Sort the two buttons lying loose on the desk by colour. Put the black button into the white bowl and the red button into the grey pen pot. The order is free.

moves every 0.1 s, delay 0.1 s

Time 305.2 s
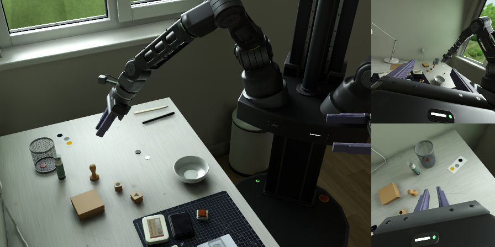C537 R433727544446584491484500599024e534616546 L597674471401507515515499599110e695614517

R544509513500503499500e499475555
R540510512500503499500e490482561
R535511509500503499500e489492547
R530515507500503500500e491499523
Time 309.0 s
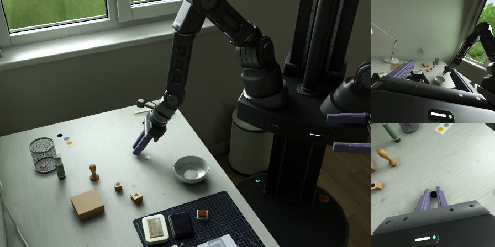C537 R459755550447585496493500600020e517617568 L597673471401507515515499599110e695614517

R501499501
R503494501500501500500e503495508
R508484500500502499500e509488513
R514475499500502499500e519481515
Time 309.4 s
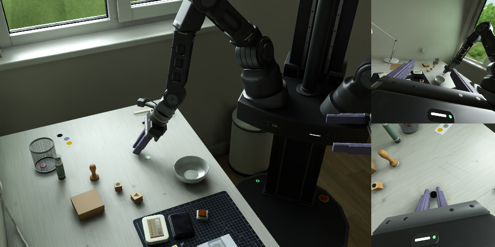C537 R460753551447585497494500600020e517616569 L597674471401507515515499599110e695614517

R521471494500503498500
R530471489500504497500
R537475483500504497500
R542482479500504497500
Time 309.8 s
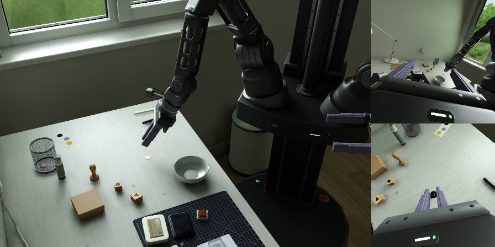C537 R471741546449586499498501600020e527607577 L597673471401507515515499599110e695614517

R543488475501504497500
R543492473500504498500
R544495472500503498500
R543495472500503497500
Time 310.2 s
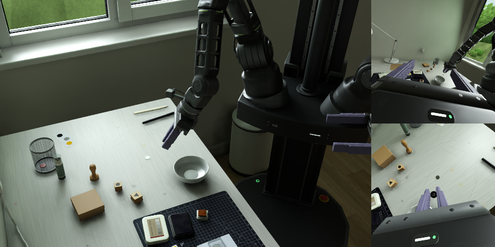C537 R490736535452588501504501600020e533604578 L597673471401507515515499599110e695614517

R541496473500504497500
R538498475500504497500
R530503479500503498500
R520510486500502498500
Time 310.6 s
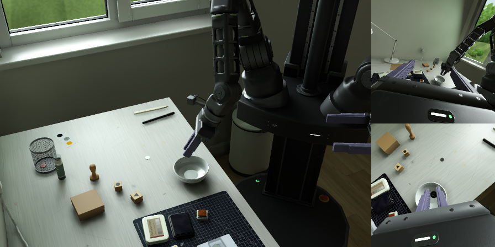C537 R507735522456590504510500600020e536604570 L597673471401507515515499599110e695614517

R510512492
R503511496499501499500
R499508499
R499503501
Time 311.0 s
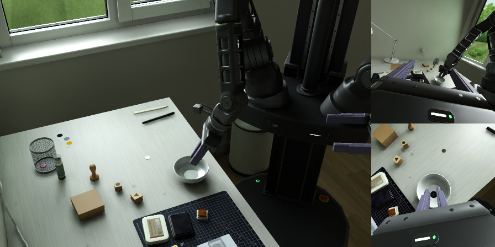C537 R510740519457590505512500599020e537607561 L597673471401507515515499599110e695614517

hold
hold
hold
R500505500
R499511500
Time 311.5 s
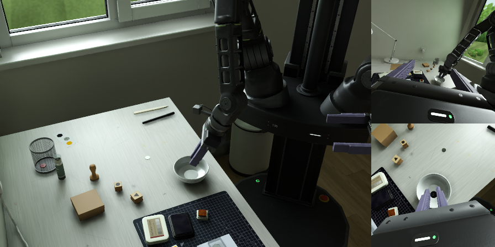C537 R510740519457590505512500599020e537607561 L597673471401507515515499599110e695614517

R497517500
R495520501
R493519502
R494515502
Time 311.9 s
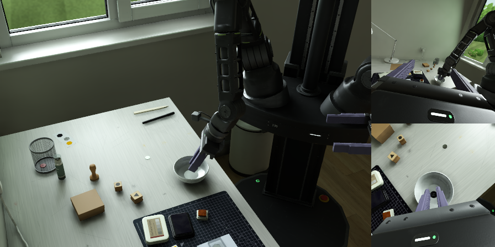C537 R509747519457590505512500599020e536610553 L597674471401507515515499599110e695614517

R497509501
R498505501
hold
hold
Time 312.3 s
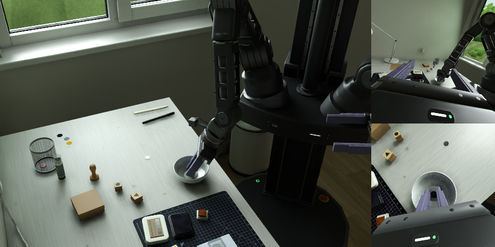C537 R507752519457590505512500599020e536613549 L597673471401507515515499599110e695614517

hold
R500500501500500500514
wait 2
R500499501
hold
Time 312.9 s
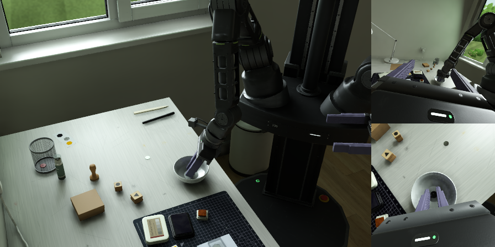C537 R507752519457590505512500599025e535613549 L597673471401507515515499599110e695614517

hold
R501497501
R503491500
R505484500
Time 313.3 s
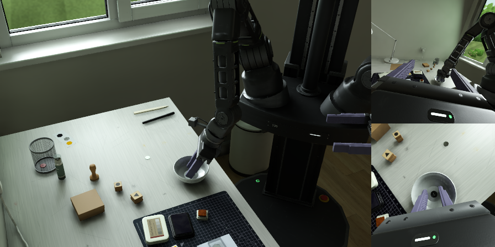C537 R507751519457590505512500599034e535613550 L597674471401507515515499599110e695614517

R507477500
R509469500
R512463500
R514460499
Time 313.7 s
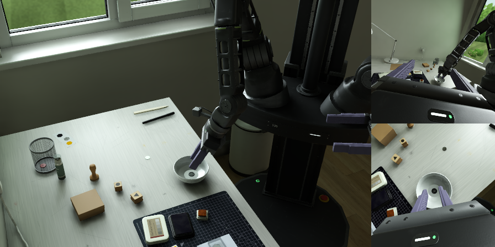C537 R511740519457590505512500599034e537608559 L597673471401507515515499599110e695614517

R514460499
R513464500
R511471500
R509478499
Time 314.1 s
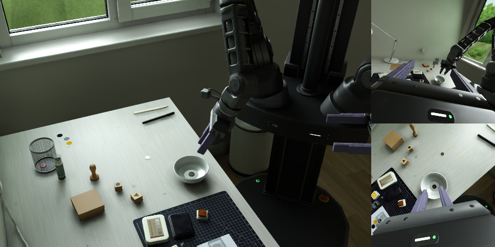C537 R517723518457590504512501599034e539603573 L597673471401507515515499599110e695614517

R507484500
R504489501
hold
hold
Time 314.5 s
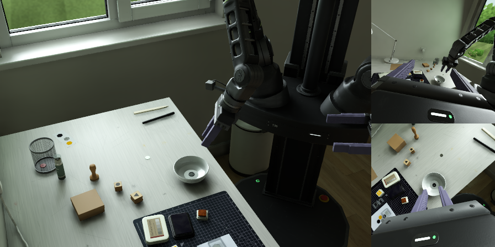C537 R520717517457590505512500599034e540601579 L597673471401507515515499599110e695614517

hold
hold
hold
hold
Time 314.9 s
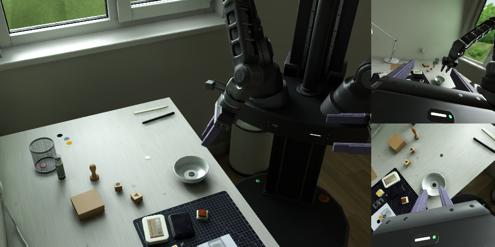C537 R519717517457590505512500599034e540601579 L597673471401507515515499599110e695614517

hold
hold
hold
hold
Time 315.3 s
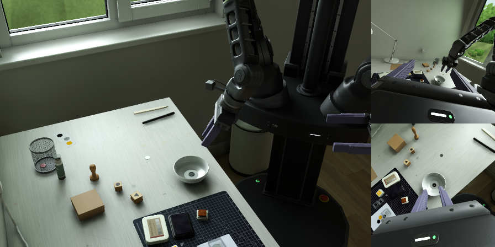C537 R519717517457590505512500599034e540601578 L597673471401507515515499599110e695614517

done
